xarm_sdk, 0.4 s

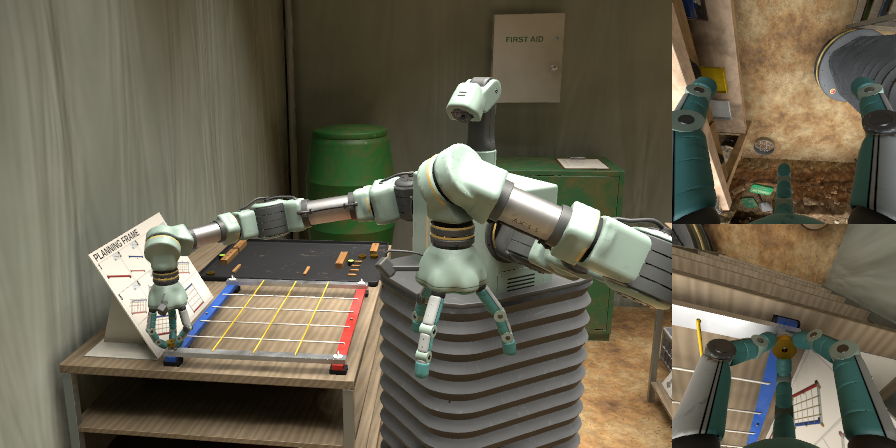R 613 -388 61, 0 0 -100, 65 -76 0, 20, tips 0 -17 146, 15 10 146, -16 9 146. L 382 417 327, 0 0 -100, 0 -100 0, 142, tips 0 82 147, 71 -41 147, -71 -41 147. Base. Camera 904 1159 743, -41 -87 -26, -90 43 -2
right.set_servo_cartesian([613.4, -388.1, 61.0, -180.0, 0.3, 40.7])
right.set_gripper_position(121)
right.move_thumb(0.0, -17.4, 145.6)
right.move_index(15.3, 9.7, 146.0)
right.move_middle(-16.2, 9.4, 146.0)
left.set_servo_cartesian([382.5, 416.6, 327.5, 179.9, 0.1, 0.0])
left.set_gripper_position(850)
left.move_thumb(0.0, 82.0, 146.6)
left.move_index(71.1, -41.1, 146.5)
left.move_middle(-71.1, -41.0, 146.5)
base.move(0.0, 0.0, 0.0)

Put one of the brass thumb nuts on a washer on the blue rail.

right.set_servo_cartesian([613.4, -388.0, 58.7, -180.0, 0.4, 54.7])
right.set_gripper_position(32)
right.move_thumb(-1.0, 0.6, 136.6)
right.move_index(-10.8, -1.5, 130.0)
right.move_middle(11.4, -5.0, 127.1)
left.set_servo_cartesian([382.3, 416.6, 327.4, 180.0, 0.1, 0.0])
base.move(-0.1, -0.1, 0.0)
